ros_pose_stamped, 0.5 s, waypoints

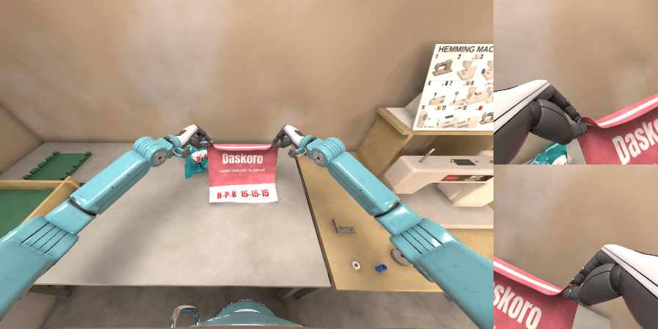R 643 -109 203, 36 52 -77, 89 4 45, 0, tips 16 40 125, 17 51 126, 7 45 63. L 642 153 204, 36 -51 -78, -90 3 -44, 0, tips 16 -41 123, 17 -54 125, 7 -45 63. Base. Head 0 46. Camera 135 0 610, 70 0 -72, 0 -100 0
right_pose: {position: {x: 0.6426, y: -0.1087, z: 0.2029}, orientation: {x: -0.606, y: -0.721, z: -0.334, w: 0.030}}
right_gripper: {position: 0.0000}
right_thumb: {thumb_x: 0.0157, thumb_y: 0.0402, thumb_z: 0.1251}
right_index: {index_x: 0.0165, index_y: 0.0513, index_z: 0.1256}
right_middle: {middle_x: 0.0066, middle_y: 0.0449, middle_z: 0.0626}
left_pose: {position: {x: 0.6425, y: 0.1534, z: 0.2039}, orientation: {x: 0.610, y: -0.719, z: 0.333, w: 0.029}}
left_gripper: {position: 0.0000}
left_thumb: {thumb_x: 0.0157, thumb_y: -0.0408, thumb_z: 0.1235}
left_index: {index_x: 0.0172, index_y: -0.0539, index_z: 0.1248}
left_middle: {middle_x: 0.0069, middle_y: -0.0451, middle_z: 0.0632}
base: {forward: 0.0000, left: 0.0000, turn_left: 0.000}
head: {pan: 0.002, tilt: 0.801}

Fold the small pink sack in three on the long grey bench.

right_pose: {position: {x: 0.6755, y: -0.1078, z: 0.2036}, orientation: {x: -0.620, y: -0.709, z: -0.334, w: -0.004}}
right_thumb: {thumb_x: 0.0164, thumb_y: 0.0559, thumb_z: 0.1196}
right_index: {index_x: 0.0185, index_y: 0.0381, index_z: 0.1208}
right_middle: {middle_x: 0.0066, middle_y: 0.0448, middle_z: 0.0632}
left_pose: {position: {x: 0.6753, y: 0.1550, z: 0.2046}, orientation: {x: 0.625, y: -0.705, z: 0.336, w: -0.005}}
left_thumb: {thumb_x: 0.0157, thumb_y: -0.0449, thumb_z: 0.1225}
left_index: {index_x: 0.0172, index_y: -0.0499, index_z: 0.1238}
left_middle: {middle_x: 0.0068, middle_y: -0.0451, middle_z: 0.0630}
head: {pan: 0.005, tilt: 0.800}
